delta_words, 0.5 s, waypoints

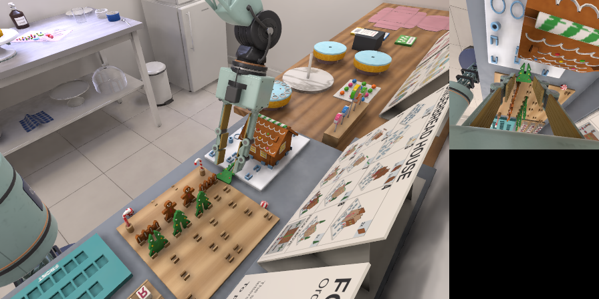R -17 534 542, -24 91 -35, 81 -1 -58, 51. Base. Camera 1494, -4 67 74, 100 6 0

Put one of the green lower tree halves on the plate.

R left 5 down 23 near 9 tipaway 0 B500500500
